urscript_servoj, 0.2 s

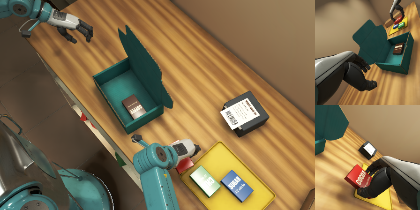R joints 68 71 -77 131 36 -77 82, 449 -309 906, 0 0 -100, 96 -28 0, 49, tips 15 13 124, 21 77 125, 4 77 126. L joints 46 64 -42 113 81 -46 -12, 502 228 952, 17 -19 -97, -66 71 -26, 40, tips 15 -19 125, 21 -74 125, 4 -75 125. Torso joints 294. Base. Camera 217 -461 1858, 29 31 -90, 71 -71 -2
servoj([1.1909, 1.2447, -1.3500, 2.2794, 0.6291, -1.3389, 1.4275]) # right
rq_move(125) # right
set_thumb([0.015, 0.013, 0.124]) # right
set_index([0.021, 0.077, 0.125]) # right
set_middle([0.004, 0.077, 0.126]) # right
servoj([0.8049, 1.1176, -0.7339, 1.9747, 1.4057, -0.7991, -0.2019]) # left
rq_move(149) # left
set_thumb([0.015, -0.019, 0.125]) # left
set_index([0.021, -0.074, 0.125]) # left
set_middle([0.004, -0.075, 0.125]) # left
set_torso([0.294])
set_base([0.000, 0.000, 0.0000])

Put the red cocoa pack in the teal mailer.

servoj([1.1935, 1.0663, -1.3438, 2.3019, 0.6020, -1.5118, 1.5088]) # right
rq_move(163) # right
set_thumb([0.015, 0.030, 0.122]) # right
set_index([0.021, 0.067, 0.123]) # right
set_middle([0.004, 0.071, 0.124]) # right
servoj([0.8043, 1.1185, -0.7333, 1.9748, 1.4071, -0.7982, -0.2027]) # left
rq_move(147) # left
set_index([0.021, -0.073, 0.125]) # left
set_base([0.000, 0.000, -0.0001])
